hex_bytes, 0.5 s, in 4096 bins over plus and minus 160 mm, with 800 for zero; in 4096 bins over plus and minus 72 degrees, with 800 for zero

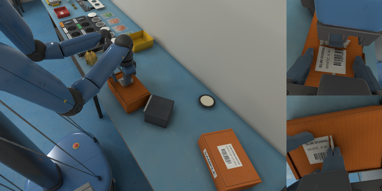R -78 678 648, 0 100 0, 56 0 -83, 0. L -102 680 685, 43 62 -66, -85 2 -53, 78. Base. Camera 1578, 0 77 64, 100 0 0

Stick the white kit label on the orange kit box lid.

8068037FD800800800FF179A80485C8008008002A5800800800
